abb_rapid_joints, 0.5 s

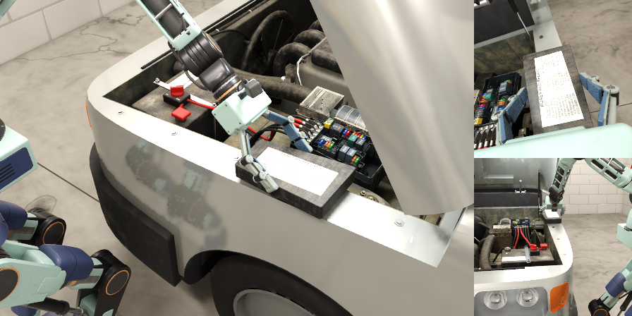R joints 6 50 -49 108 106 -7 130, 367 -543 107, -2 -78 -62, -100 2 1, 119. Torso joints 314. Camera -238 -823 738, 61 41 -68, 57 -82 2
MoveAbsJ [6.5,50.0,-48.8,108.4,106.1,-6.9,130.3], vmax, fine, tool0;
g_MoveTo 118.9;
Set_torso [313.7];

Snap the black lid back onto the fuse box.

MoveAbsJ [24.1,44.9,-21.1,89.4,124.3,-28.9,100.9], vmax, fine, tool0;
g_MoveTo 105.0;
